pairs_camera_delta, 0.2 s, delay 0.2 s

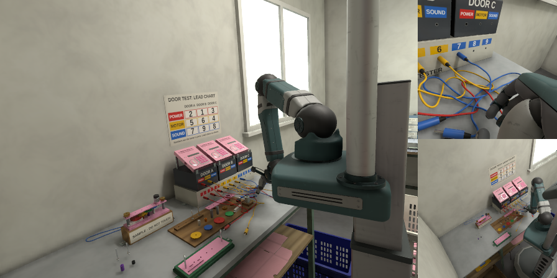R 251 272 1156, -35 87 35, 37 -21 91, 8, tips 17 30 106, 18 64 108, 6 43 74. Camera 527, -10 -98 -18

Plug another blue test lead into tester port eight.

position x=-6 y=+11 z=-6 rotation rx=-0.6 ry=-1.1 rz=-0.1 grip=+1 thumb thumb_x=+0 thumb_y=-1 thumb_z=+1 index index_x=+0 index_y=+0 index_z=+0 middle middle_x=+0 middle_y=+0 middle_z=+0
